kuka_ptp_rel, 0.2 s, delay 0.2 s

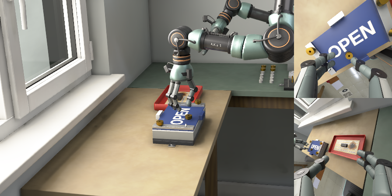R joints -20 8 129 43 -74 84, 403 -115 201, 45 60 -66, 34 -80 -50, 69, tips 0 -44 145, 12 43 147, -12 42 146. L joints -4 36 104 36 -97 62, 399 398 115, 1 0 -100, -60 -80 0, 38, tips 0 28 145, 12 -27 147, -12 -27 147. Torso joints 866. Base. Camera 64 1971 664, 27 -91 -31, -96 -26 -5

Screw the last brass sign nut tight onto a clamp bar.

L: PTP_REL {A1 1.83, A2 -3.59, A3 -0.04, A4 -3.17, A5 -2.25, A6 -19.38}
L: GRIP(38.0)
